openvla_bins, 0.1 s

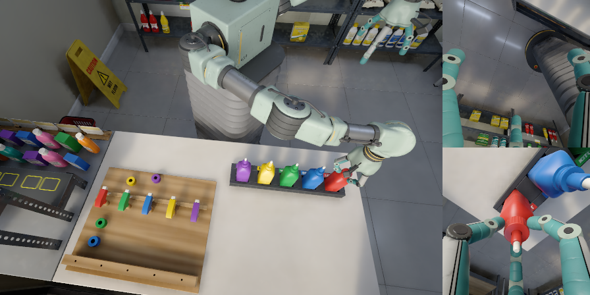R 445 90 765, 1 48 88, -8 -87 48, 36, tips 0 -26 146, 23 13 146, -23 13 146. L 500 -324 701, 1 48 88, -69 64 -34, 142, tips 0 82 147, 71 -41 147, -71 -41 147. Base. Camera 879, -1 -48 -88

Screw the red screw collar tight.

128 123 118 128 128 128 92 128 126 128 130 129 128 126 129 128 128 128 128 128 128 128 255 128 128 128 128 128 128 128 128 128 128 128 128
